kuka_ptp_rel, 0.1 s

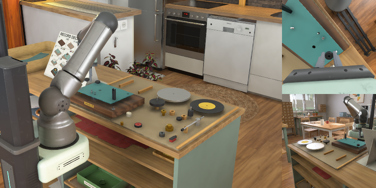R joints 4 46 61 97 -44 64 -164, 470 317 134, 0 0 -100, -80 61 0, 26. Torso joints 507. Base. Camera -681 -1052 784, 70 60 -38, 66 -75 1

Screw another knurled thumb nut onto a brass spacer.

PTP_REL {A1 -1.09, A2 0.50, A3 -0.05, A4 -0.62, A5 -0.10, A6 0.39, A7 -0.18}
GRIP(16.5)
